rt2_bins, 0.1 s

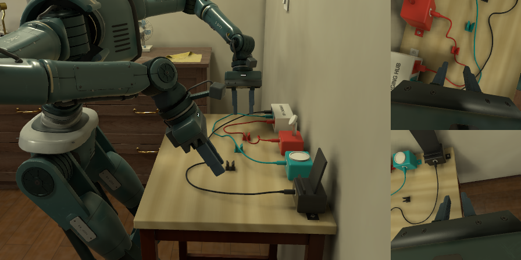R 363 -350 135, 52 3 -85, 5 -100 0, 26. L 447 134 73, 1 -43 -90, -100 -2 0, 38. Base. Camera 358 -1059 496, -5 92 -38, 100 4 -2

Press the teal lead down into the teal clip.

0 128 128 128 128 128 128 194 124 117 130 128 128 134 204 128 128 128
